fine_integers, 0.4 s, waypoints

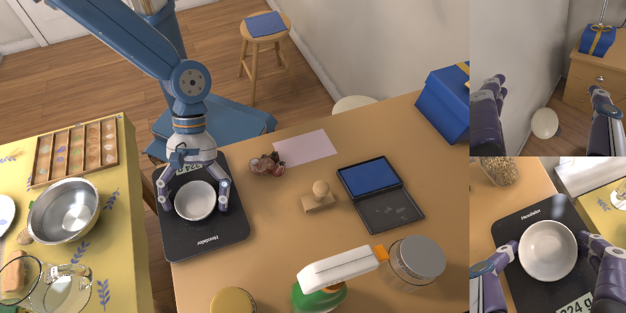R 493 -582 40, 23 -54 -81, -92 -39 0, 94, tips 0 -55 145, 12 54 146, -12 58 146. L 630 231 188, 82 -20 -53, -31 -94 -11, 126, tips 0 75 145, 12 -74 147, -12 -74 147. Camera 731 -732 556, -35 44 -82, 87 49 -11
49294,-58174,4016,22578,-14920,7249,9369,0,-5489,14548,1151,5407,14646,-1151,5772,14636,62970,23052,18765,26538,-5084,14965,12610,0,7512,14545,1151,-7409,14653,-1152,-7409,14653

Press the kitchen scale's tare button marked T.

47510,-57605,8084,22108,-15250,6802,9818,0,-5792,14548,1151,5706,14646,-1152,5720,14644,62979,23010,18765,26536,-5076,14986,12610,0,7513,14545,1152,-7409,14653,-1151,-7409,14653
